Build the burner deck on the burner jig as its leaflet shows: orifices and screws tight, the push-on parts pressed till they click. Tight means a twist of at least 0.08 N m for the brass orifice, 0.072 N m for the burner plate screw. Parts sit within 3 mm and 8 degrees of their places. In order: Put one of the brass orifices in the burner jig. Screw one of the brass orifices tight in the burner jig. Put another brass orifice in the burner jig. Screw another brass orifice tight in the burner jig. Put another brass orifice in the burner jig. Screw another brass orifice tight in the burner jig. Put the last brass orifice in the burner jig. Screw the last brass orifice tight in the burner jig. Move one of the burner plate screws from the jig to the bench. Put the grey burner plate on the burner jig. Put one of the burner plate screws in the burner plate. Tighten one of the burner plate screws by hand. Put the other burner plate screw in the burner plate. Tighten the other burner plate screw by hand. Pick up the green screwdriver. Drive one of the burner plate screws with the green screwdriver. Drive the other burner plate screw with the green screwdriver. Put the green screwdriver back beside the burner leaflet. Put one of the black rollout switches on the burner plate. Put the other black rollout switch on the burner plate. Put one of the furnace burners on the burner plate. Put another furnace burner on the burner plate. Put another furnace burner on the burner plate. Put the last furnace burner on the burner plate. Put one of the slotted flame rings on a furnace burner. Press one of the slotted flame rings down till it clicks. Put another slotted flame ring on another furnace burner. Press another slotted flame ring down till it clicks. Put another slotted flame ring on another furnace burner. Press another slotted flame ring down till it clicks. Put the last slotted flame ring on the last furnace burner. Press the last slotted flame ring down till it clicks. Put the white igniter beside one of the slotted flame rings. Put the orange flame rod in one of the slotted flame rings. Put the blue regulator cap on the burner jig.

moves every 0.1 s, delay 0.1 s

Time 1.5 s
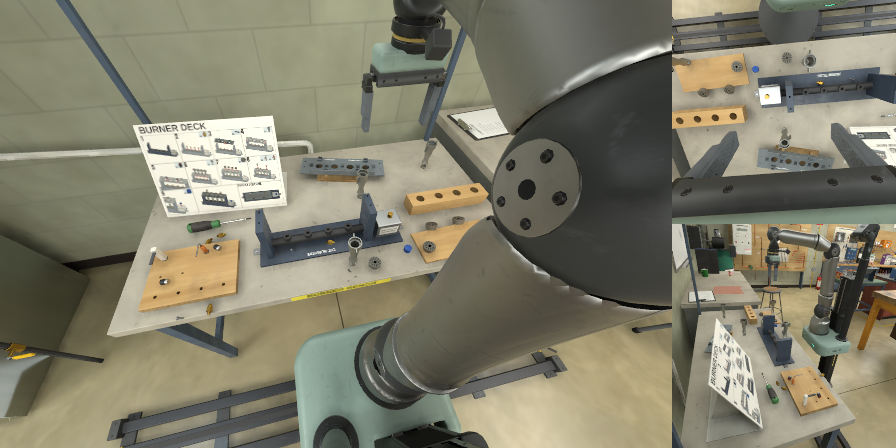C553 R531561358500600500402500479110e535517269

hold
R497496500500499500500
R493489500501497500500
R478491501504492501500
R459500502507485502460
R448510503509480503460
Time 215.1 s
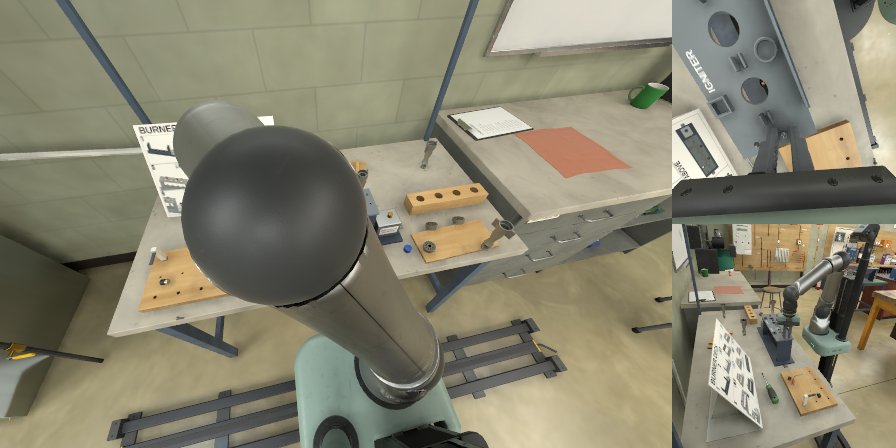C553 R450619342500600500499500400014e495525272

R500500500500449500500
R499500500500450500500
R500500501500450500500
R500500500500450500500e506498504
R500500500500450500500
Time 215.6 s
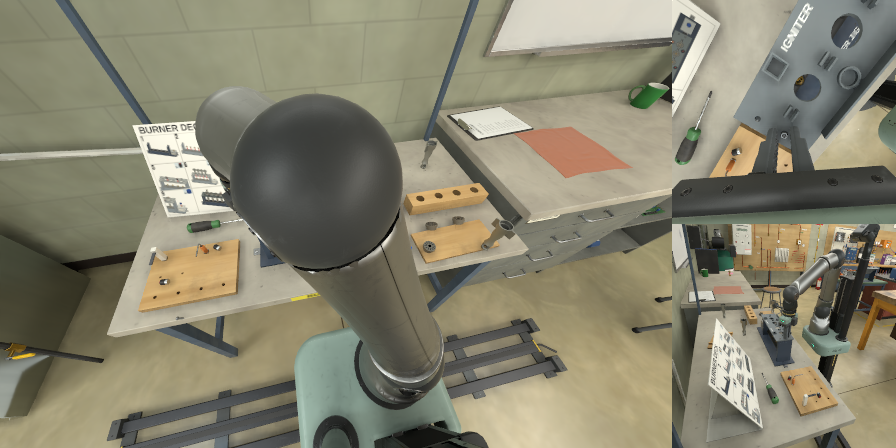C553 R450619343500600500583500444014e500524277

R500500499500451500500
R500500500500457501500
R500500500500466501500
R500500500500481500500
R500500500
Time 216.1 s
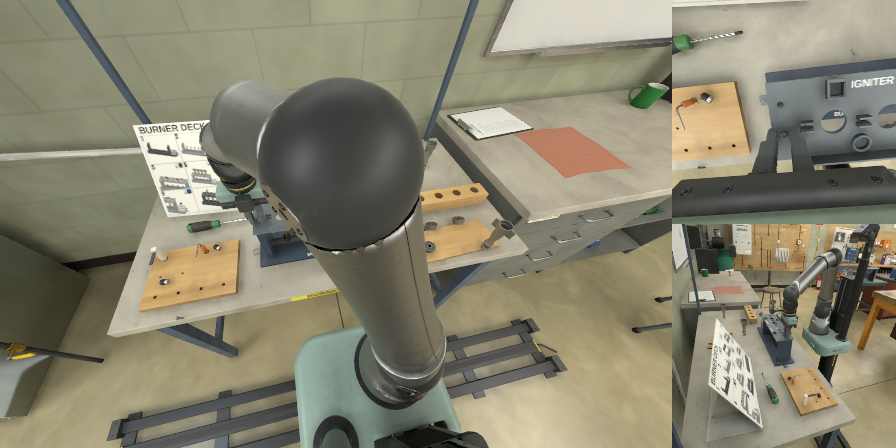C553 R450619342500600500597500525014e503523279

hold
R500500500500500500486
hold
hold
hold
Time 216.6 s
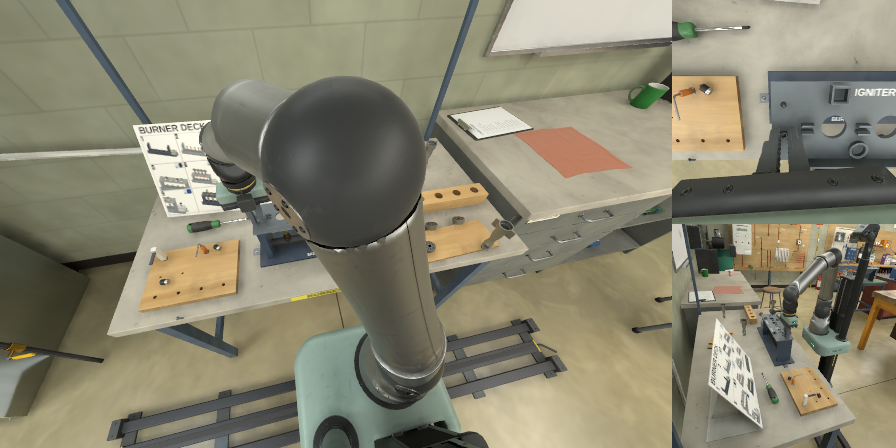C553 R450619342500600500595500530008e503523279

R500500500500503500500
R500500500500514500500e496501496
R500500500500527500500
R500500500500539500500
R500500500500547500500
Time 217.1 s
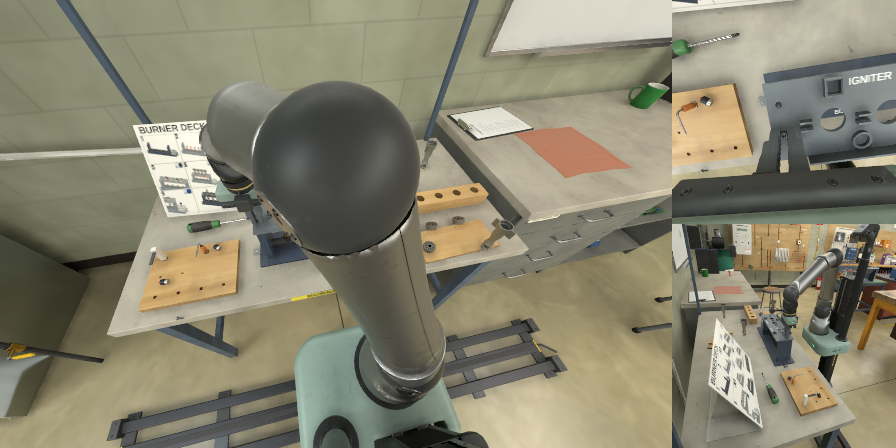C553 R450619342500600500600500509008e502523278

R500500500500550500500e493502494
R500500500500551500500
R500500500500551500500
R500500500500550500500e491502493
R500500500500550500500
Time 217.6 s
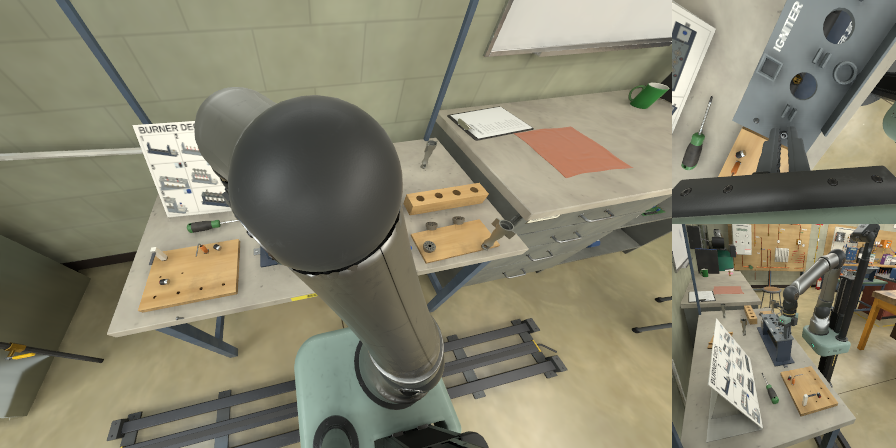C553 R450619342500600500565500424008e499524275

R500500500500551500500
R500500500500551500500e489505491
R500500500500550500500
R500500500499550500500
R500500500499550500500e485507489
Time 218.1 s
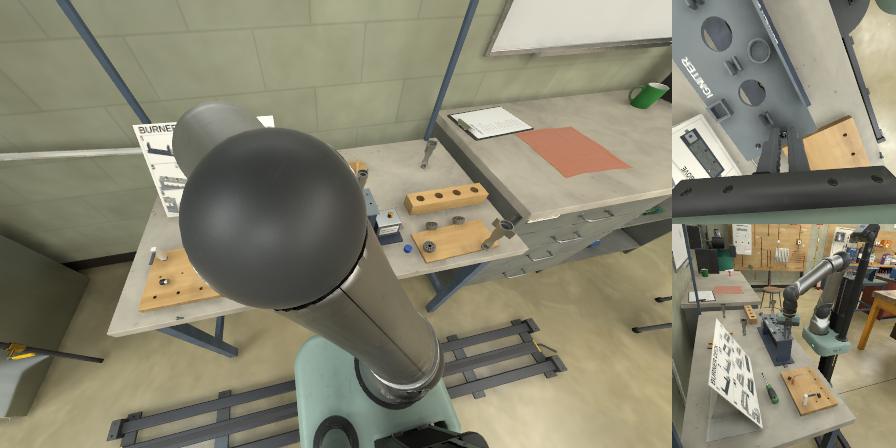C553 R450619343500600500473500404008e494526271

R500500500500551500500
R500500500500551500500e482509487
R500500500500550500500
R500500500500550499500
R500500500500550500500e478514486
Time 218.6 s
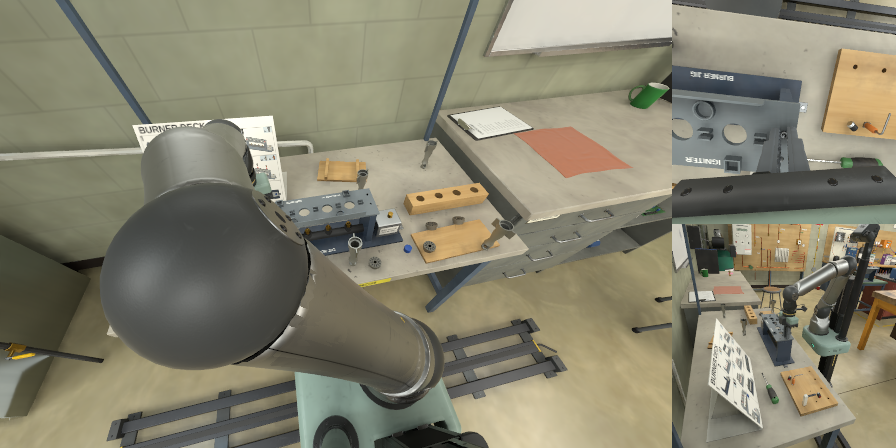C553 R450619343500600500405500468008e485531264

R500500500500551500500
R500500500500551500500
R500500500500550500500e478519488
R500500500500550500500
R500500500500550499500
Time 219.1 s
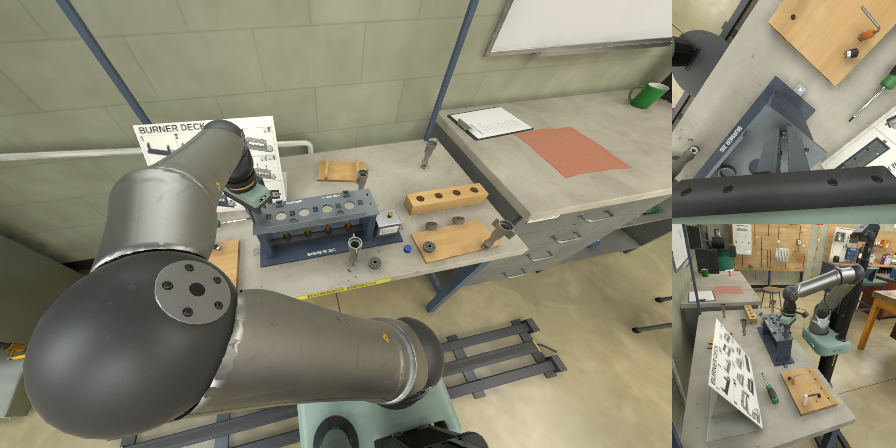C553 R450619342499600500421500561007e473540257

R500500500500550499500e477523491
R500500500500550500500
R500500500500550500500
R500500500500550500500e481525495
R500500500501543500500
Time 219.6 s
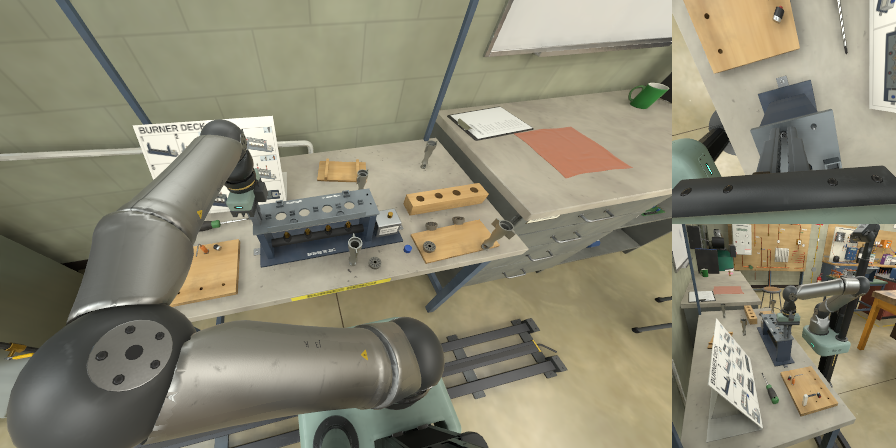C553 R450619342500600499506501600007e461551253

R500500500501533499500
R500500500500519500500
hold
hold
hold
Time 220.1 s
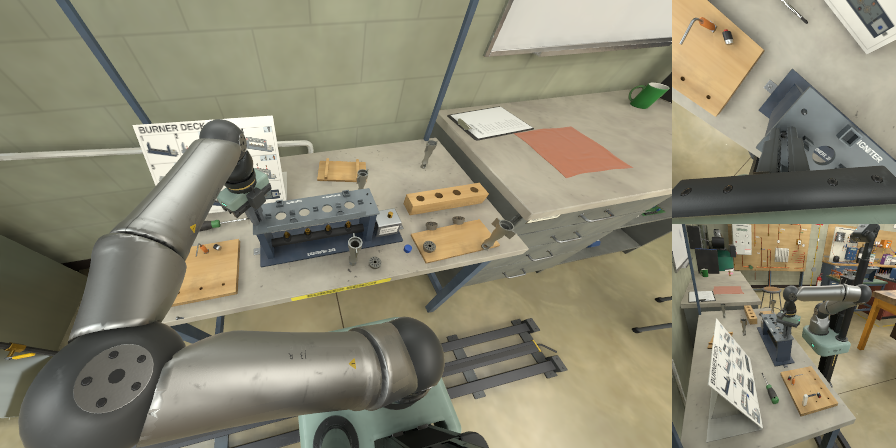C553 R450618342500600500554500584007e456559252

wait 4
R500501500500500500510
R500501500500500500507
hold
hold
R500500500500492500500
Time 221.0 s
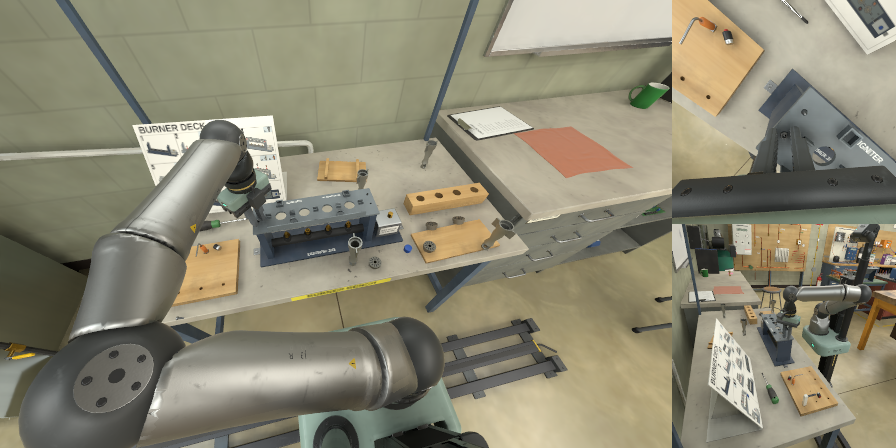C553 R450619342500600500554500584014e456558252

R500500500500478500500
R500499500500465500500e510485502
R500499500500456500500
R500500500500451500500
R500500500500450500500
